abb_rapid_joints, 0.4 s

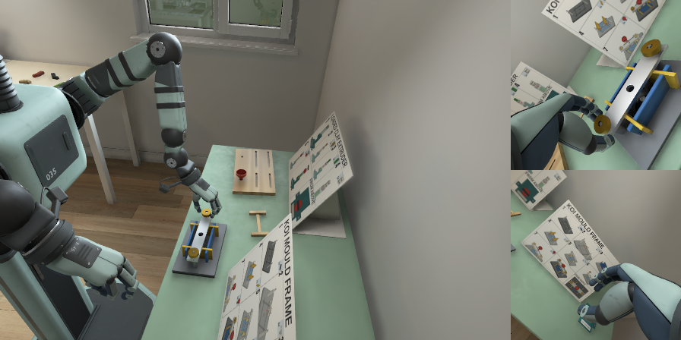R joints 169 68 43 134 75 -5 -28, 405 -299 329, 1 0 -100, 100 -1 1, 34, tips 12 16 104, 20 63 105, 5 63 105, -8 34 55. L joints 125 9 19 126 14 35 -10, 449 132 85, -1 0 -100, -98 20 1, 34, tips 13 -16 105, 20 -63 106, 5 -62 105, -8 -34 55. Torso joints 766. Base. Camera 637 -561 792, -5 80 -60, 99 10 6
T_ROB_R: MoveAbsJ [169.2,67.7,43.2,134.5,74.6,-5.2,-28.3], vmax, fine, tool0;
T_ROB_R: g_MoveTo 34.2;
T_ROB_R: Set_thumb [12.3,16.1,104.2];
T_ROB_R: Set_index [19.9,62.6,105.3];
T_ROB_R: Set_middle [4.9,63.2,105.1];
T_ROB_R: Set_ring [-8.2,33.5,55.5];
T_ROB_L: MoveAbsJ [124.7,9.1,18.7,125.6,14.5,34.9,-10.1], vmax, fine, tool0;
T_ROB_L: g_MoveTo 34.0;
T_ROB_L: Set_thumb [12.9,-15.8,104.6];
T_ROB_L: Set_index [19.9,-62.6,105.6];
T_ROB_L: Set_middle [5.2,-62.2,105.4];
T_ROB_L: Set_ring [-8.1,-33.7,55.0];
Set_torso [765.9];
Set_base [0.0,0.0,0.0];

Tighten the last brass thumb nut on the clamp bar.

T_ROB_R: MoveAbsJ [169.3,67.5,43.3,134.4,74.6,-5.4,-28.2], vmax, fine, tool0;
T_ROB_R: g_MoveTo 34.6;
T_ROB_R: Set_thumb [11.7,15.8,104.2];
T_ROB_R: Set_index [19.9,62.5,105.3];
T_ROB_R: Set_middle [5.0,63.5,105.4];
T_ROB_R: Set_ring [-8.2,33.5,55.6];
T_ROB_L: MoveAbsJ [121.1,-5.6,31.3,120.2,51.6,21.2,51.2], vmax, fine, tool0;
T_ROB_L: g_MoveTo 34.4;
T_ROB_L: Set_thumb [12.7,-15.9,104.6];
T_ROB_L: Set_index [19.9,-62.7,105.6];
T_ROB_L: Set_middle [5.2,-62.3,105.4];
T_ROB_L: Set_ring [-8.2,-33.7,55.1];
Set_base [0.1,0.1,0.0];
